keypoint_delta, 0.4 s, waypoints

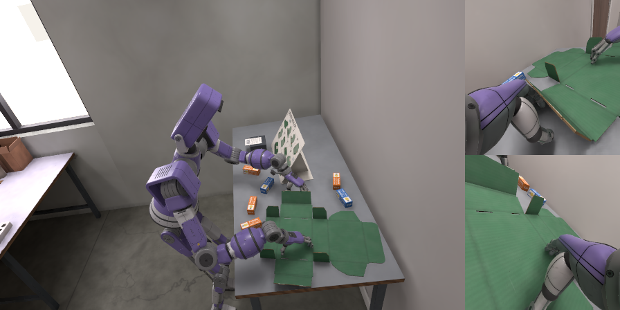R 86 1215 891, 3 100 -2, 95 -3 31, 96, tips 16 -19 119, 21 114 120, 4 111 122, -12 115 117. L 143 1192 1201, -8 96 -27, -88 5 47, 49, tips 15 -15 124, 21 -79 126, 4 -79 125, -12 -80 122. Base. Camera 1226, -10 58 81, 98 17 0

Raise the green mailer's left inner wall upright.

R501508500494497498494503498t501499500i500500500m501501501r500500500 L492474470506503510508503512t500500500i500500499m500500500r500500500 B500500500
